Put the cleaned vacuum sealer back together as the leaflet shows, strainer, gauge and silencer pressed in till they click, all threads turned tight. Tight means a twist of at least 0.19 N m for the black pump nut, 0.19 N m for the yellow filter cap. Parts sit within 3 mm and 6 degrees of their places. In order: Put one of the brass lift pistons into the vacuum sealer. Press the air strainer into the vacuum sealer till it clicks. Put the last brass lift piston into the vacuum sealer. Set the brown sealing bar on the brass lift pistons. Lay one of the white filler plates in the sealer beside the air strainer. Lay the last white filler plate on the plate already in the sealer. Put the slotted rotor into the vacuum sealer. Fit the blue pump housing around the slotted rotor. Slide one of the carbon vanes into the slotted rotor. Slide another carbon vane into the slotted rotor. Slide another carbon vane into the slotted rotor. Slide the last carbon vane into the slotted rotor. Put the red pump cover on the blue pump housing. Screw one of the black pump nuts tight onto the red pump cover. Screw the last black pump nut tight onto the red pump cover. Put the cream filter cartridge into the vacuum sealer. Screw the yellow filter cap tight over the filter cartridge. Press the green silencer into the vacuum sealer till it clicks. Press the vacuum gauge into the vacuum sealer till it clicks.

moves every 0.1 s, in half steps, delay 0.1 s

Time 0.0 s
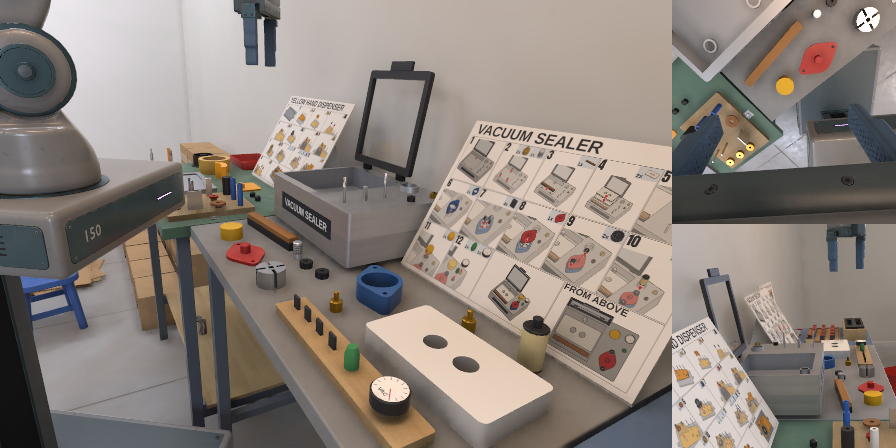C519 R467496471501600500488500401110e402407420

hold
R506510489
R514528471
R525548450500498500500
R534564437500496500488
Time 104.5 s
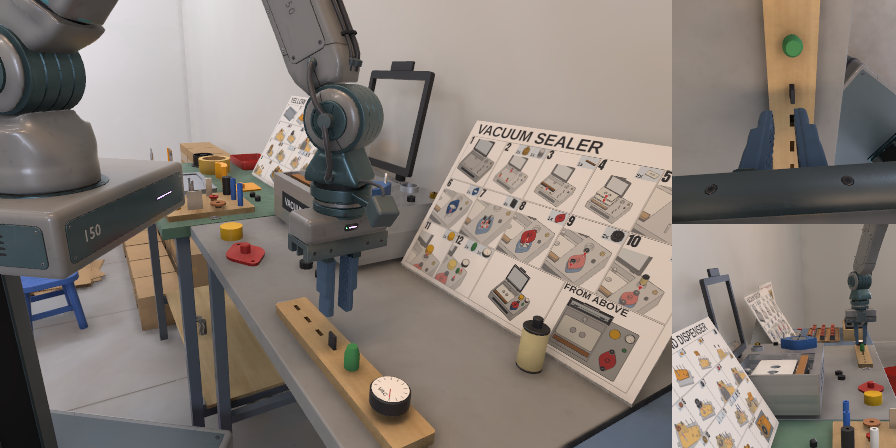C519 R503570374499600500415500448017e462437394

R499506493
hold
R500498500500500500500
R500500500
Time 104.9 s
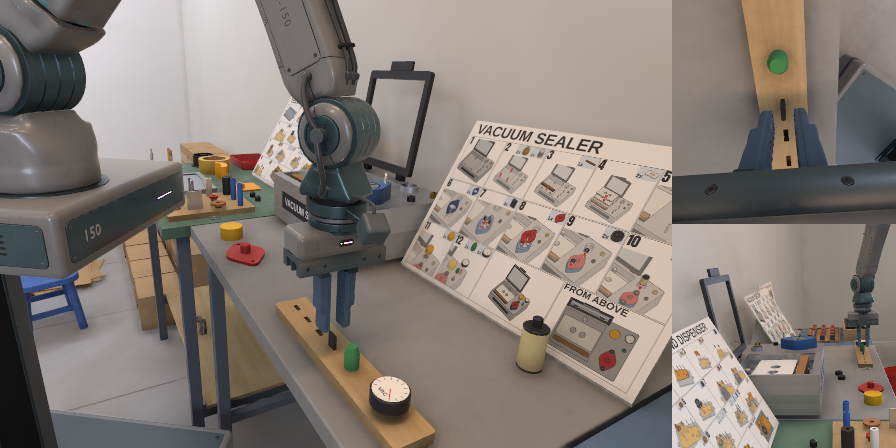C519 R503572371500600500412500452017e463438392

R500508503
R500514503
R501514501
R500512500
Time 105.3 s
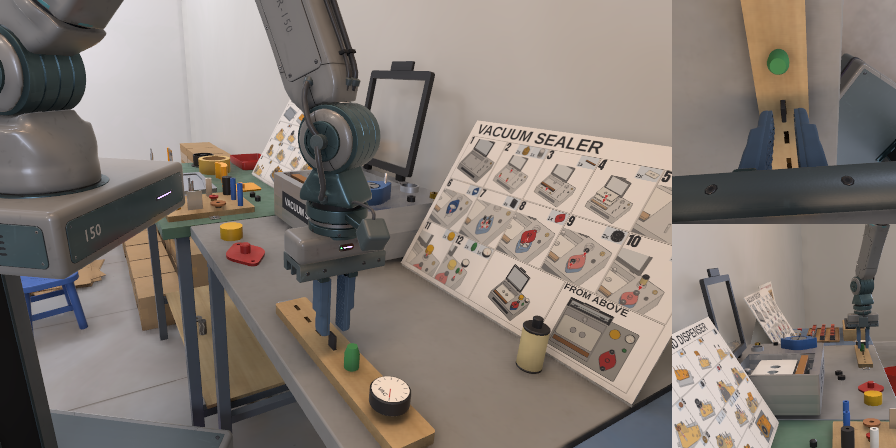C519 R503574371500600500412500452017e463439392

R500512500
R500510500
R500506500
R500502500
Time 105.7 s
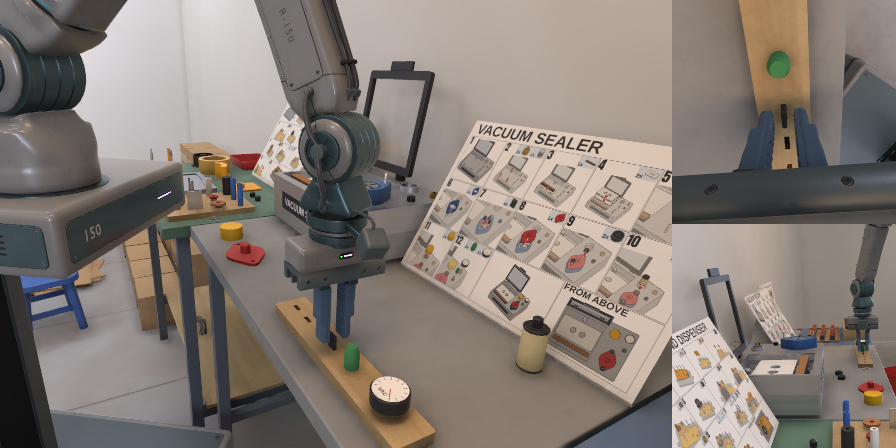C519 R503576371500600500412500452017e465441391

hold
R500500500500500500483
hold
hold
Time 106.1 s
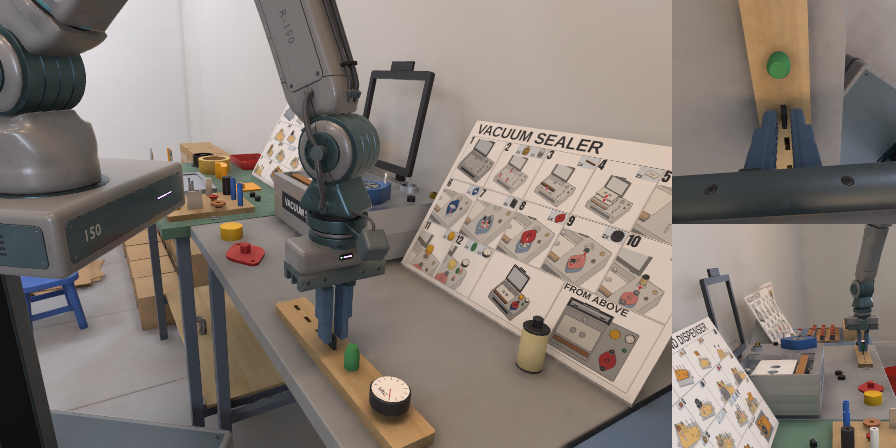C519 R503577371500600500412500452003e465441391

hold
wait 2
R500478500
R501456504500498500500
R504442529500484500500
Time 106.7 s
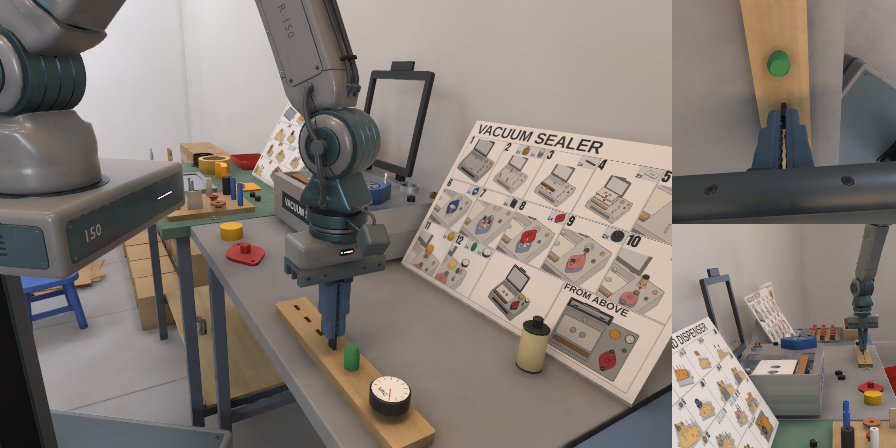C519 R503574371500600500412500452003e464440392

R507440558500468500500
R513438588500452500500
R515440606501442501500
R514444614501438501500
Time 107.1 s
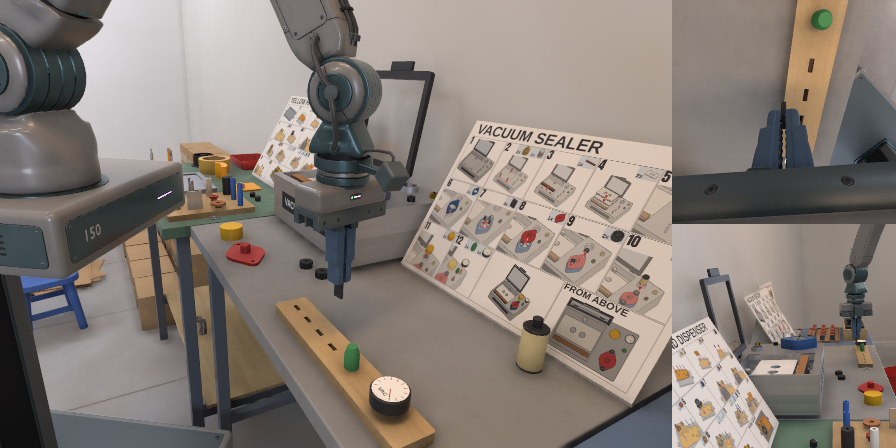C519 R505561385501600500428500431003e457431399

R514450617500436500500
R514452617500436500500
R516454615500436500500
R516458615501436501500
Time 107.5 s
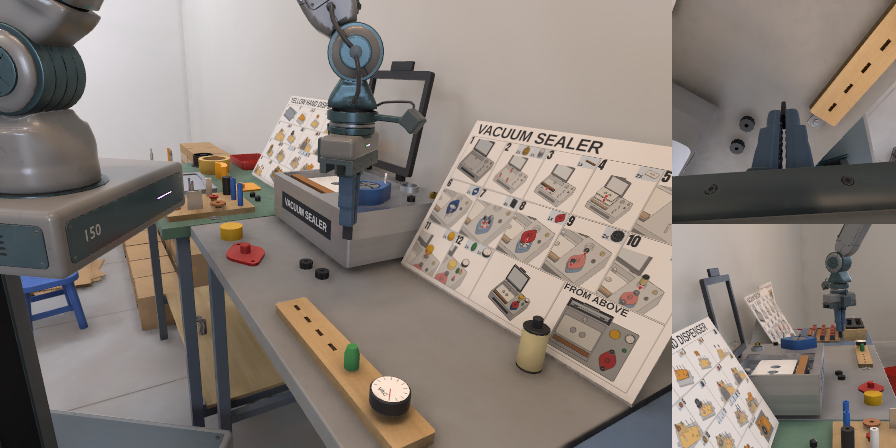C519 R508550410500600499467499406003e451425410

R517460617503436500500
R517464617501438499500
R516468613500438500500
R513476604500444500500
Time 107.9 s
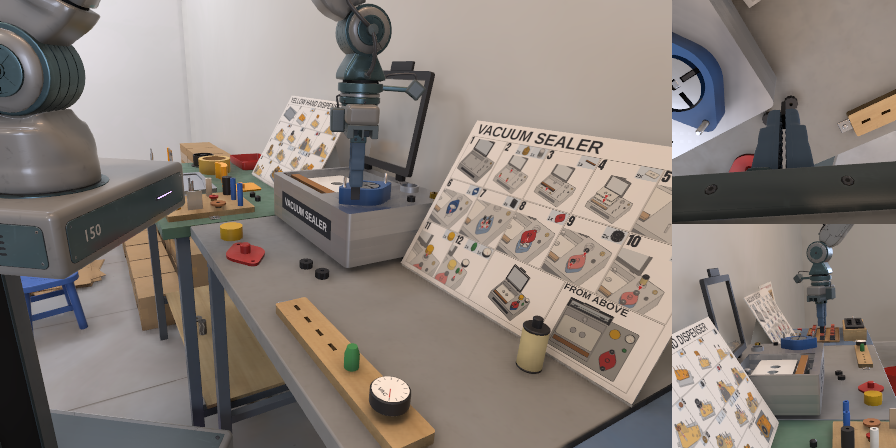C519 R511542434500600500513500401003e449423417

R511484590500452500500
R508498568500462500500
R508508547501472499500
R505508523503486500500
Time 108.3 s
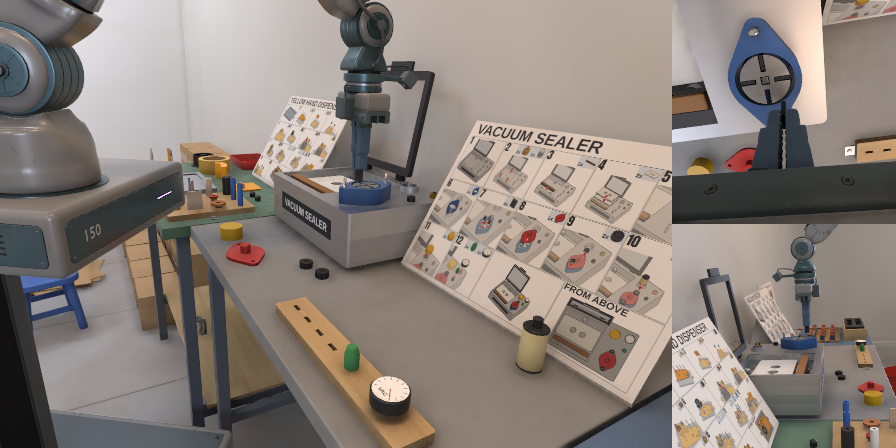C519 R514539452500600499545499411003e451425422

R501502507
hold
hold
hold
R499504501
